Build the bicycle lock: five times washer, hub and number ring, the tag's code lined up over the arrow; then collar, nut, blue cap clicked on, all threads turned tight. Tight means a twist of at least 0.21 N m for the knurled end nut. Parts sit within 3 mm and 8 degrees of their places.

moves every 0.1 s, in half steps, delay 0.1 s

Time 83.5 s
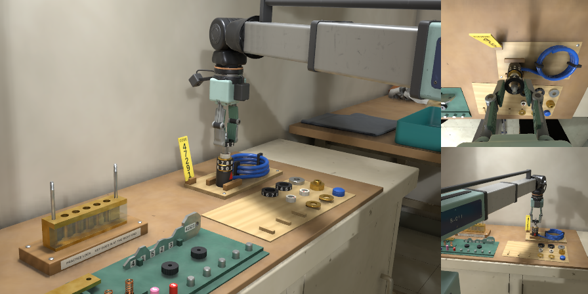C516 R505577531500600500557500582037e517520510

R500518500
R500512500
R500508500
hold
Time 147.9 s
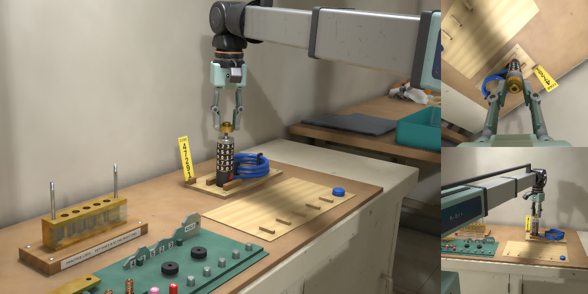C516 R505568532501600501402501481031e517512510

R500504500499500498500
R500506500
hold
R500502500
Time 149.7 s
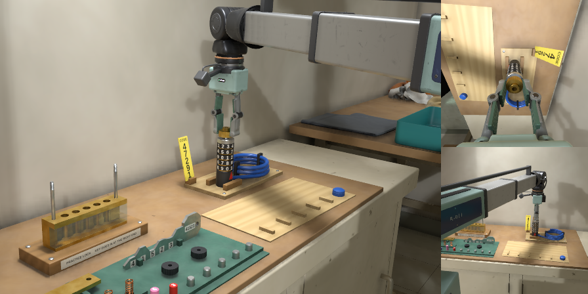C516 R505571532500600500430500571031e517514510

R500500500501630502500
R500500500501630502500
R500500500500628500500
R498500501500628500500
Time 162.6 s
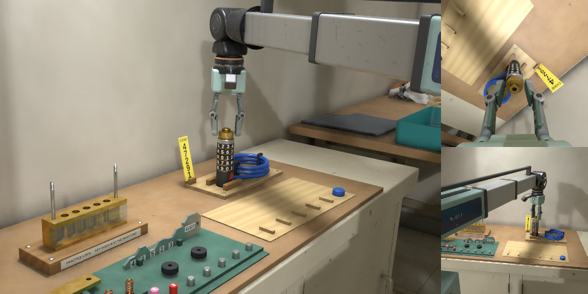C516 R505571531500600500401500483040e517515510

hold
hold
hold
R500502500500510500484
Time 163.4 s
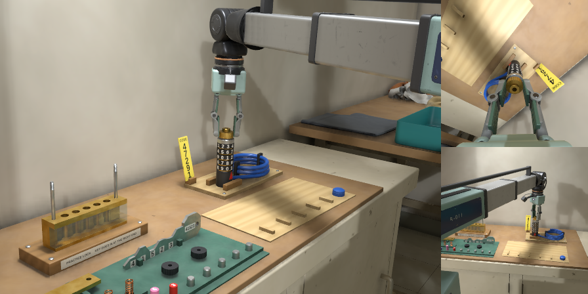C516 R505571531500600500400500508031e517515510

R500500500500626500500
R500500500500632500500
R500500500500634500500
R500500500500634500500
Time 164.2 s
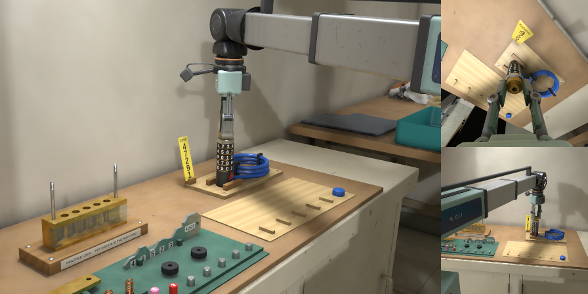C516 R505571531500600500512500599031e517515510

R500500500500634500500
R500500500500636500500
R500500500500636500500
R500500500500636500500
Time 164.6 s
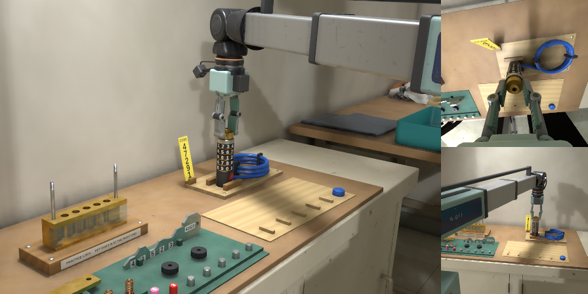C516 R505571531500600500581500558031e517515510

R500500500500636500500
R500500500500636500500
R500500500500634500500
R500500500500634500500
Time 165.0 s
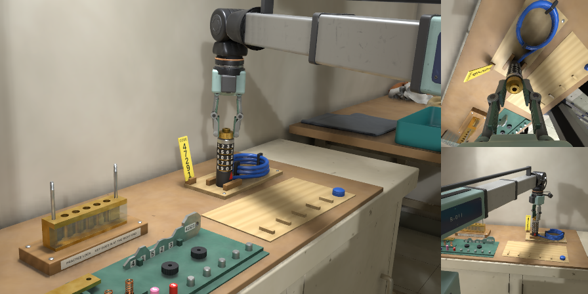C516 R505571531500600500598500480031e517515510

R500500500500636500500
R500498500500636500500
R500498500500636500500
R500498500500634500500
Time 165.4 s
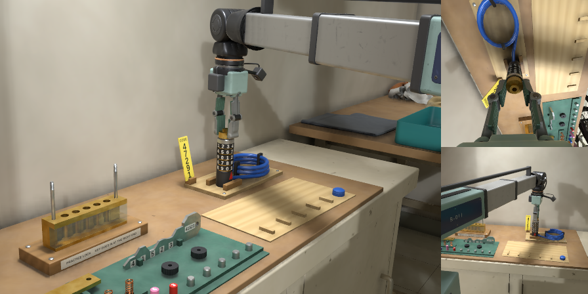C516 R505572531500600500560500420031e517515510

R500498500500636500500
R500498500500636500500
R500498500500632500500
R500498500500618500500
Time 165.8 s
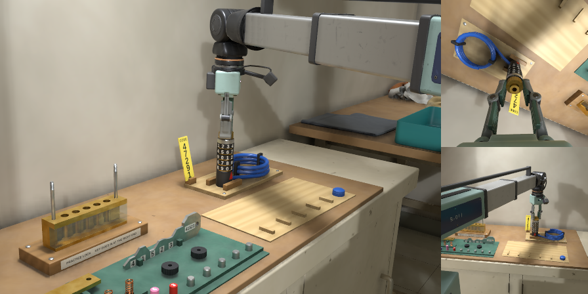C516 R505572531500600500472500404031e517515510

R500498500500598500500
R500498500500562500500
hold
hold
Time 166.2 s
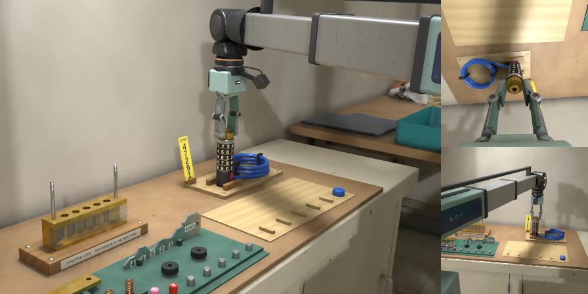C516 R505572531500600500433500425031e517515510

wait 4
R502496499
hold
hold
R502496499500490500510
R502496499500476500508
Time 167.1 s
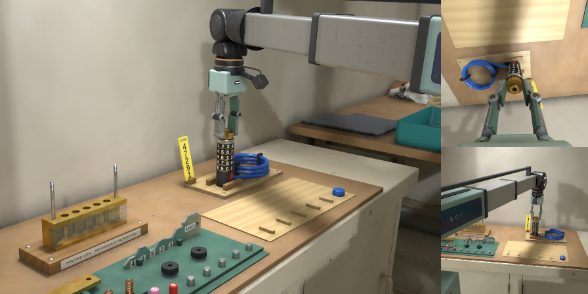C516 R505572531500600500434500425031e517515510

R502496499500446500500
R500500500500416500500
R498502501500388500500
R500500500500374500500
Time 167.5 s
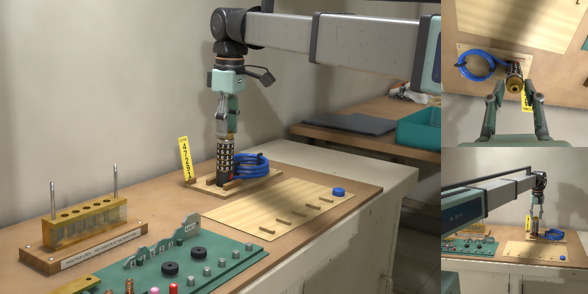C516 R505571531500600500473500404039e517515510

R500500500500368500500
R500500500500366500500
R500500500500366500500
R500500500499364498500
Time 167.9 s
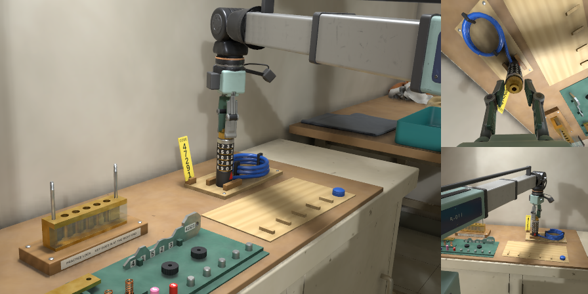C516 R505571531500600500551500414039e517515510

R500500500499364498500
R500500500500364500500
R500500500500366500500
R500500500500366500500
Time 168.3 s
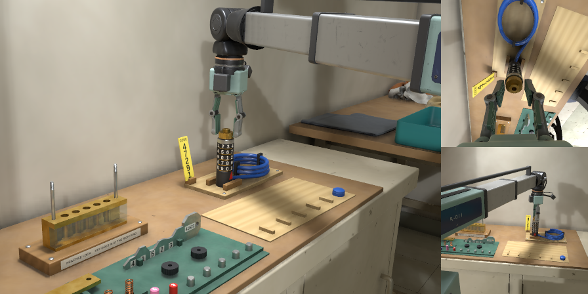C516 R505571531500600500598500480039e517515510

R500500500500366500500
R500500500500364500500
R500500500500364500500
R500500500500364500500
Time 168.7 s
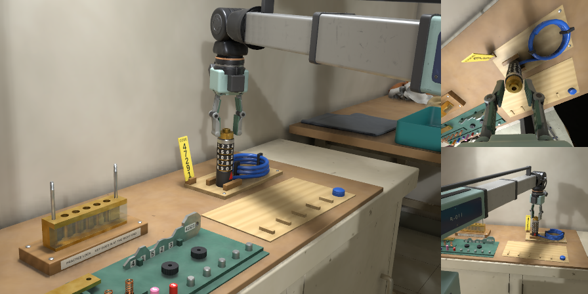C516 R505571531500600500587500550039e517515510

R500500500500366500500
R500500500500366500500
R500500500500366500500
R500500500500364500500
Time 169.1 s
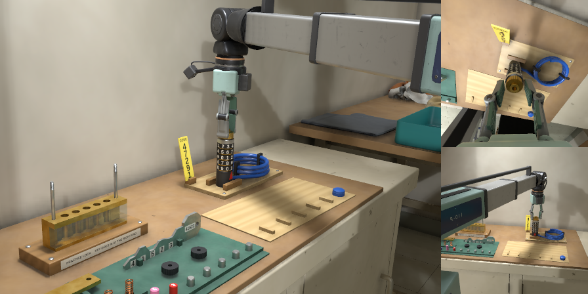C516 R505571531500600500512500599039e518515510

R500500500500364500500
R500500500500364500500
R500500500500366500500
R500500500500366500500
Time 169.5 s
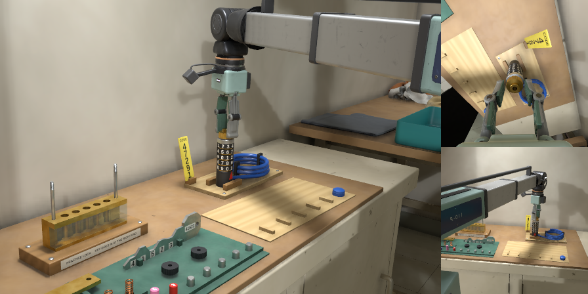C516 R505571531500600500435500576039e517515510

R500500500500366500500
R500500500500368500500
R500500500500382500500
R500500500500402500500
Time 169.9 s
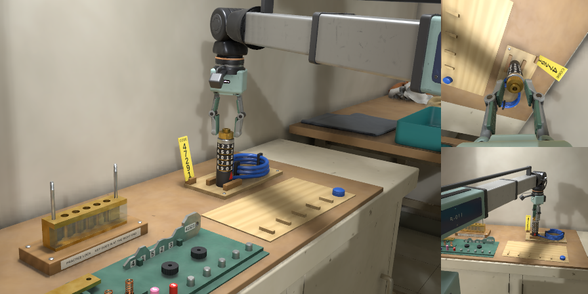C516 R505571531500600500401500515039e517515510

R500500500500438500500
hold
hold
hold
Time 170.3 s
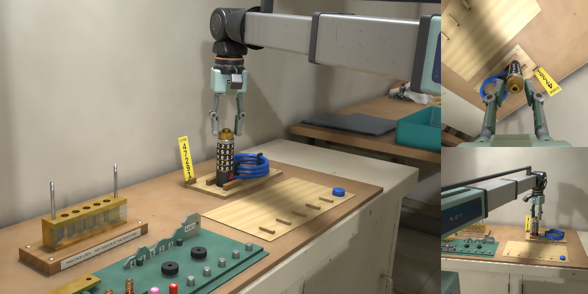C516 R505571531500600500402500480039e517515510

hold
hold
hold
R500502500
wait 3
R500500500500508500485
R500502500500522500500
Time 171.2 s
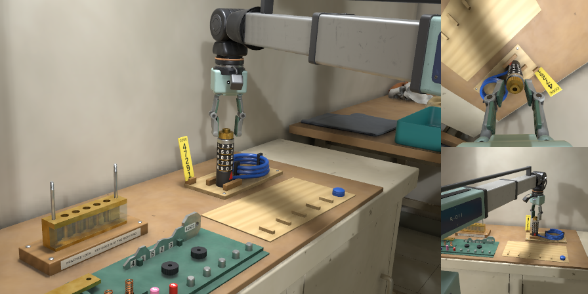C516 R505571531500600500402500480039e517515510

R500502500500554500500
R500502500500586500500
R502500499502612499500
R500500500502626499500
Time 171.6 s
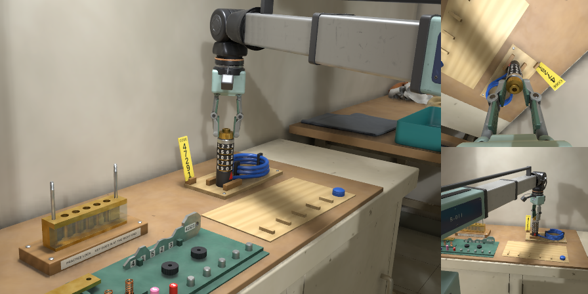C516 R505572531500600500401500516031e517515510

R500500500500632500492
R502500499500634500500
R502500499500634500500
R502500499500636500500
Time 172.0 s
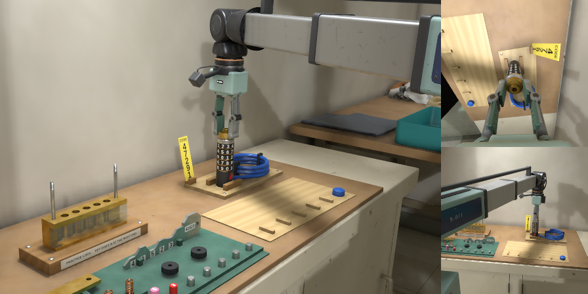C516 R505572531500600500435500576031e517515510

R502500499500636500500
R502500499500636500500
R502500499500634500500
R502500499500634500500
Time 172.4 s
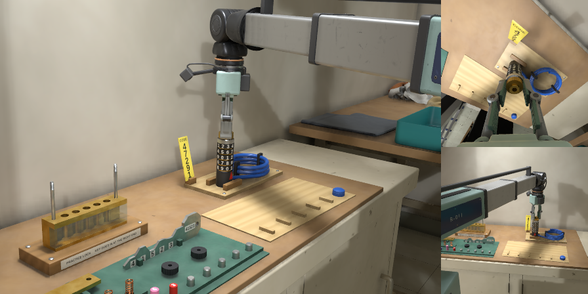C516 R505572531500600500522500598031e517515510

R502500499500636500500
R502500499500636500500
R502500499500636500500
R502500499500634500500
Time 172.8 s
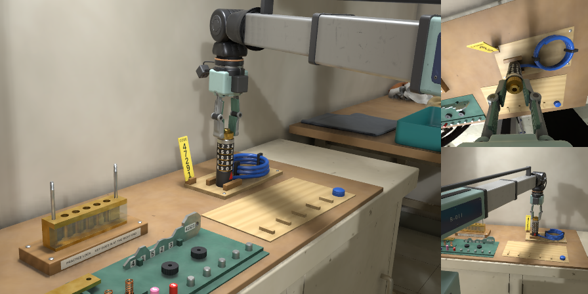C516 R505572532500600500581500559031e517515510

R502500499500634500500
R502500499500636500500
R502500499500636500500
R502500499500636500500
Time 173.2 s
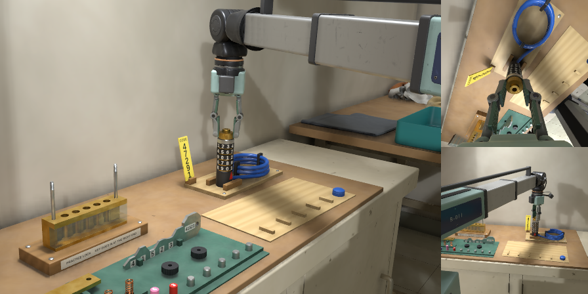C516 R505572532500600500595500470031e517515510

R502498499500634500500
R502498499500634500500
R502498499500636500500
R500498500500636500500
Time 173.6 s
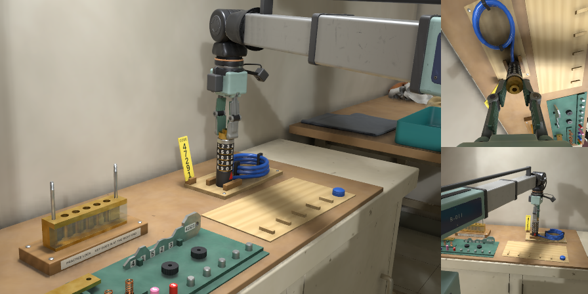C516 R505572531500600500552500415031e517515510

R500498500500636500500
R500498500500632500500
R500498500500618500500
R500498500500596500500
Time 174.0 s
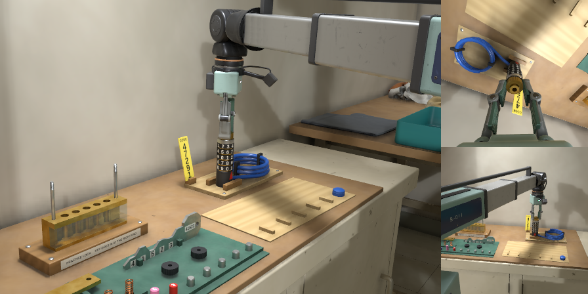C516 R505572531500600500464500407031e517515510

R500498500500562500500
hold
hold
hold
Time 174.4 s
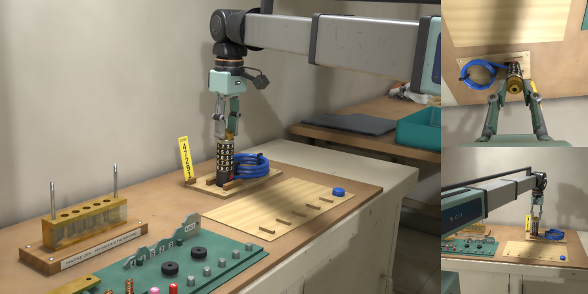C516 R505572531500600500433500425031e517515510

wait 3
R500496500
hold
hold
R500496500500490500510
R500496500500476500508
R500496500500446500500
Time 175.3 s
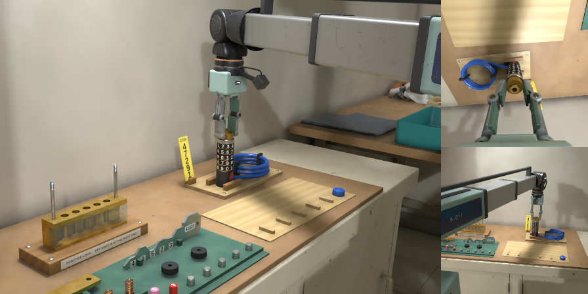C516 R505571531500600500438500422038e517515510

R500500500500414500500
R500502500500388500500
R500500500500374500500
R502500499500368500500
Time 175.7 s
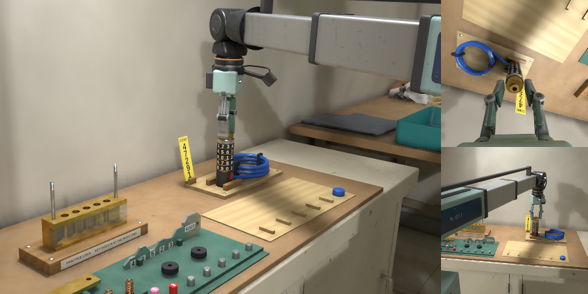C516 R505571531500600500493500400039e517515510

R500500500500366500500
R500500500500366500500
R500500500500366500500
R500500500500364500500
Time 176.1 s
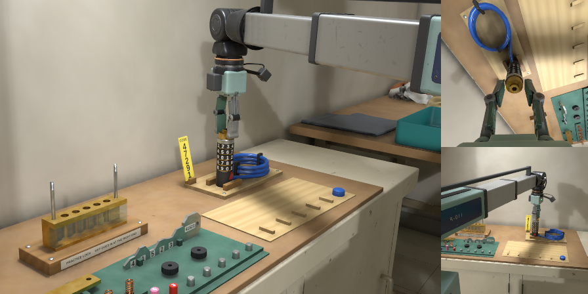C516 R505571531500600500560500420039e517515510

R500500500500364500500
R500500500500364500500
R500500500500366500500
R500500500500366500500
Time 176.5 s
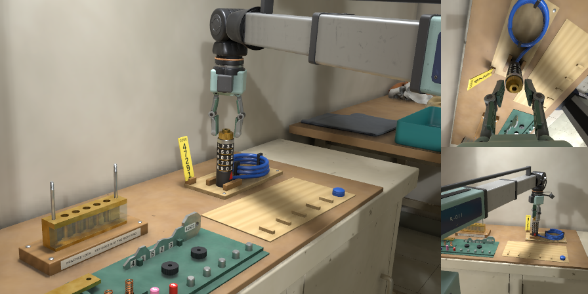C516 R505571531500600500600500501039e517515510

R500500500500366500500
R500500500500364500500
R500500500500364500500
R500500500499366498500
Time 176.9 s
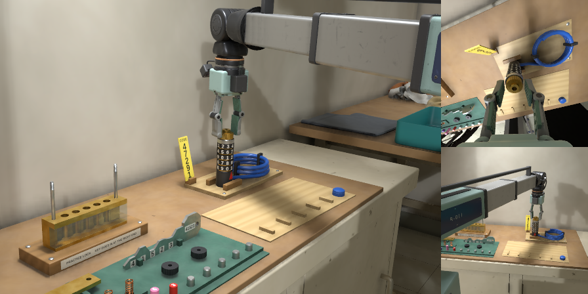C516 R505571531500600500567500574039e517515510

R500500500499366498500
R500500500500366500500
R500500500500364500500
R500500500500364500500
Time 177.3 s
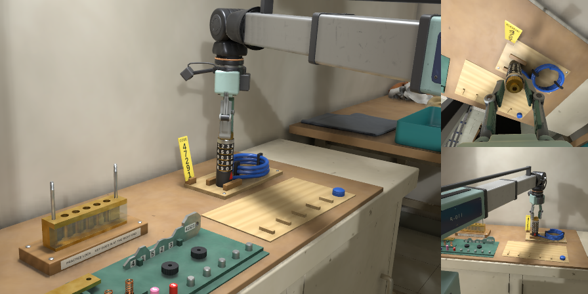C516 R505571531500600500491500600039e517515510

R500500500500364500500
R500500500500366500500
R500500500500366500500
R500500500500366500500
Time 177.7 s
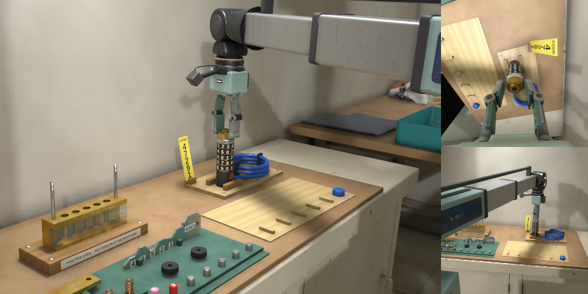C516 R505571531500600500427500569039e517515510

R500500500500368500500
R500500500500382500500
R500500500500402500500
R500500500500438500500
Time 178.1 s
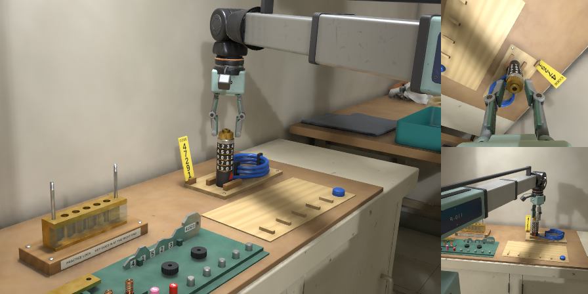C516 R505571531500600500400500492039e517515510

hold
hold
hold
hold
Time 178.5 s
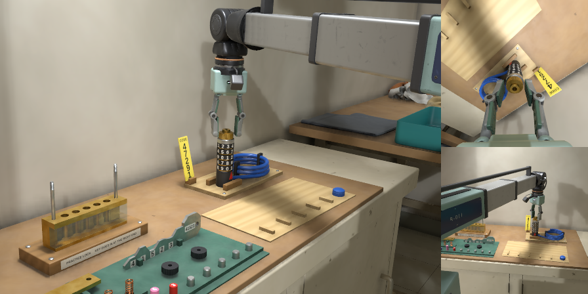C516 R505571531500600500402500479039e517515510

hold
hold
R500502500
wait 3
R500500500500508500481
R500502500500522500500
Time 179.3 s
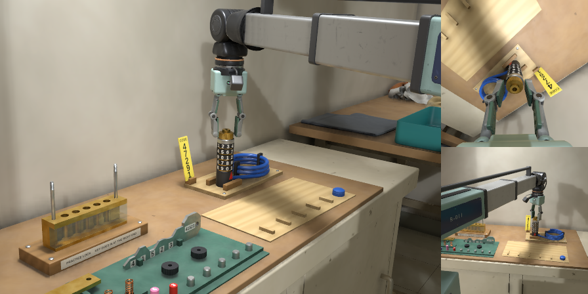C516 R505572531500600500402500480039e517515510

R500502500500552500500
R500502500500582500500
R500502500500606500500
R500502500500620500500
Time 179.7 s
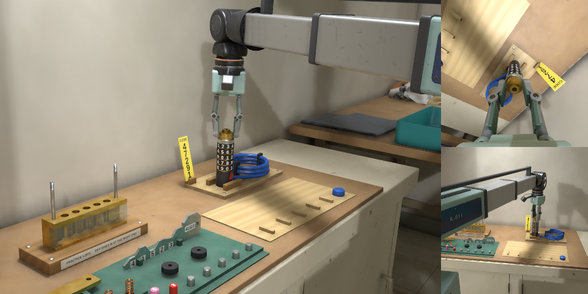C516 R505572531500600500401500514031e517515510

R502502499500626500500
R502502499500628500500
R502502499500628500500
R502502499500630500500
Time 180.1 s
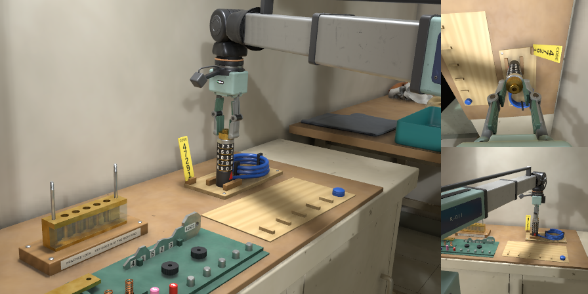C516 R505572531500600500438500579031e517515510

R502502499500630500500
R502502499500630500500
R502500499500628500500
R502500499500628500500
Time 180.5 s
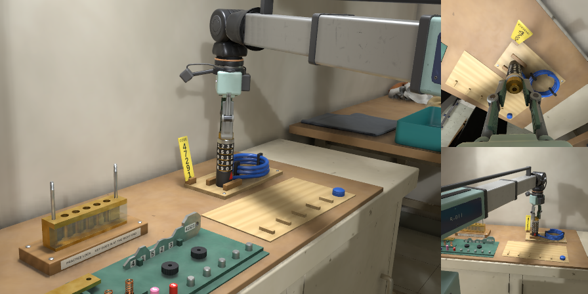C516 R505572531500600500513500599031e517515510

R502500499500628500500
R502500499500630500500
R502500499500630500500
R502500499500630500500
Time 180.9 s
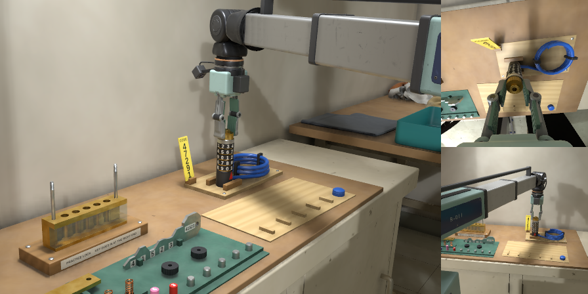C516 R505572531500600500579500561031e517515510

R502500499500628500500
R502500499500628500500
R502500499500628500500
R502500499500630500500
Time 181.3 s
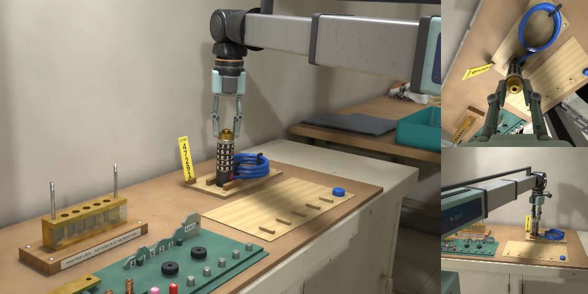C516 R505572531500600500599500487031e517515510

R502500499500630500500
R502500499500628500500
R502500499500622500500
R502500499500612500500
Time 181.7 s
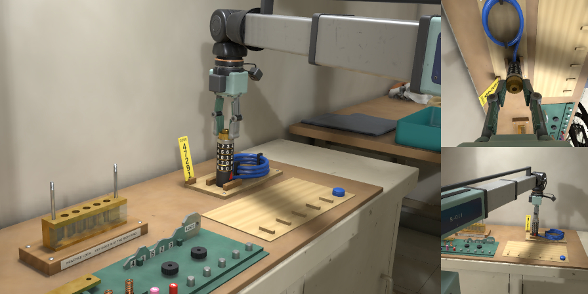C516 R505572531500600500569500428032e517515510

R500500500500596500500
R500500500500582500500
R500500500500564500500
R500500500500548500500
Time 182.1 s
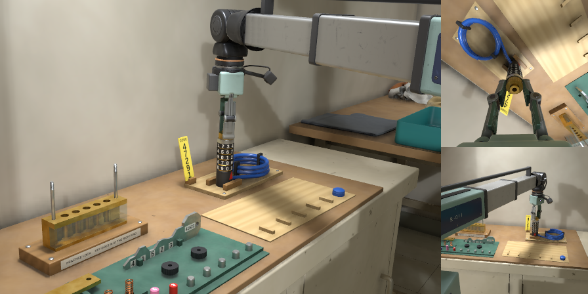C516 R505572531500600500510500400031e517515510

R500500500500530500500
hold
R500500500500508500500
hold
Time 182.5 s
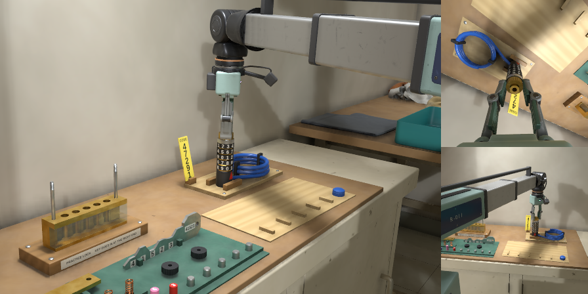C516 R505572531500600500494500400031e517515510

hold
R500500500500502500511
hold
hold
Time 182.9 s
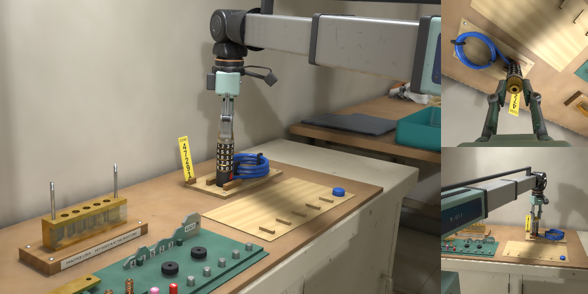C516 R505572531500600500493500400033e517515510

hold
R502500499
R510496498
R527494498500496500500
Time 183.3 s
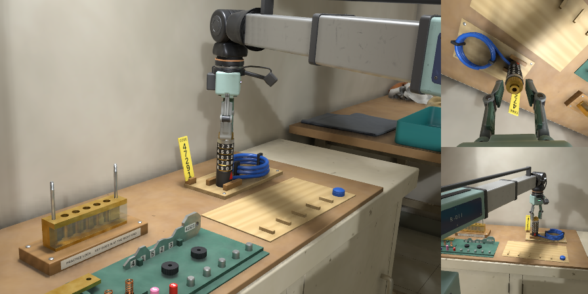C516 R505572531500600500492500400042e518515510

R559504497500478500500
R585518494500456500500
R596530494500428500500
R592532493500410500500
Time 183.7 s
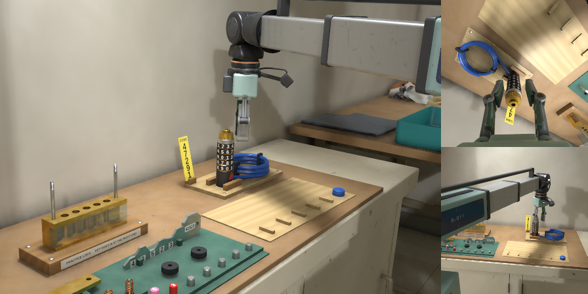C516 R516573531500600500509500400042e525516509

R581530495500398500500
R575528495500394500500
R569524495500392500500
R565524497499392498500
